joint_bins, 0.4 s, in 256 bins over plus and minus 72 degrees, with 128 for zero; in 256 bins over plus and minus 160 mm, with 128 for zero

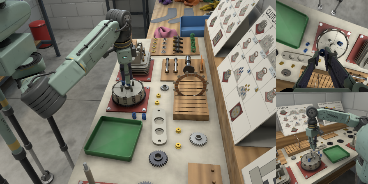R joints 54 109 -65 113 118 -104 49, 616 55 153, 0 1 -100, -31 95 0, 16. Torso joints 595. Base. Camera 832 -716 691, -18 77 -61, 98 16 -9

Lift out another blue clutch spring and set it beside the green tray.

146 123 126 138 125 131 39 0 128 128 128 128
